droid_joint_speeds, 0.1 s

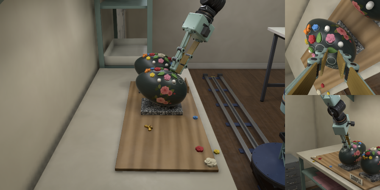R joints -16 32 113 89 13 -17, 847 312 1067, 46 37 -81, -63 -50 -59, 29. Torso joints 149. Base. Camera 966 1412 1446, 3 -90 -43, -100 -3 -1

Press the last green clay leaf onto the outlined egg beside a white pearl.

[0.00, -0.02, 0.10, 0.77, 0.00, -0.77, 0.87, 0.000, 0.000, 0.000, 0.00]
